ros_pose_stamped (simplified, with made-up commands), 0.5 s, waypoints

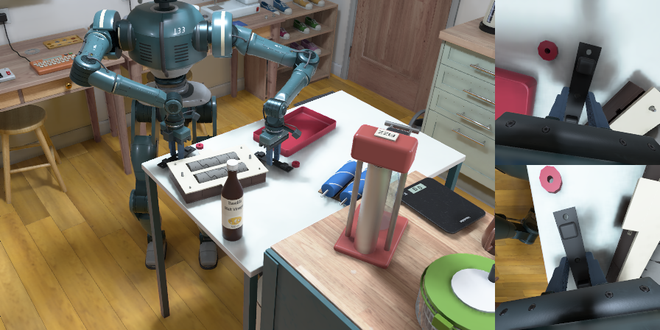R 353 54 33, 0 0 -100, 66 75 0, 31. L 376 400 31, 0 0 -100, 75 -66 0, 31. Base. Camera 1941 279 1099, -82 2 -57, 1 100 2
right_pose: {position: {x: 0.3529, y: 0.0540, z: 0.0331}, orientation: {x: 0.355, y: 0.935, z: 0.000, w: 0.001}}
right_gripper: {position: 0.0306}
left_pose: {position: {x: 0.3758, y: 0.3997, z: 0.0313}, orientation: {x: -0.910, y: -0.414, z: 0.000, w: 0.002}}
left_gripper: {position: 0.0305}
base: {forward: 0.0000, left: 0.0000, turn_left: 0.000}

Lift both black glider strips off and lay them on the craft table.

right_pose: {position: {x: 0.3541, y: 0.0537, z: 0.0216}, orientation: {x: 0.358, y: 0.934, z: 0.001, w: 0.001}}
right_gripper: {position: 0.0002}
left_pose: {position: {x: 0.3759, y: 0.3997, z: 0.0214}, orientation: {x: -0.910, y: -0.414, z: -0.001, w: -0.002}}
left_gripper: {position: 0.0000}
base: {forward: 0.0000, left: 0.0002, turn_left: 0.000}
